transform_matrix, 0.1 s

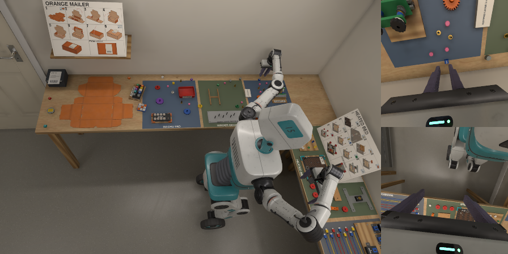R 303 -217 1064, 0 0 -100, 0 100 0, 128. L 353 776 866, 0 13 -99, -100 -1 0, 27. Base. Camera -496 -582 2394, 13 50 -86, 99 -8 10
right matrix: -1.000 0.002 0.003 0.303 0.002 1.000 0.002 -0.217 -0.003 0.002 -1.000 1.064; gripper: 0.128
left matrix: 0.008 -1.000 -0.003 0.353 -0.991 -0.008 0.132 0.776 -0.132 0.002 -0.991 0.866; gripper: 0.027
base: 0.000 0.000 0.000

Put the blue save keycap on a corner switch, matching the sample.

right matrix: -1.000 0.002 0.002 0.303 0.002 1.000 0.002 -0.217 -0.002 0.002 -1.000 1.064
left matrix: 0.008 -1.000 0.003 0.352 -0.991 -0.008 0.135 0.778 -0.135 -0.004 -0.991 0.862
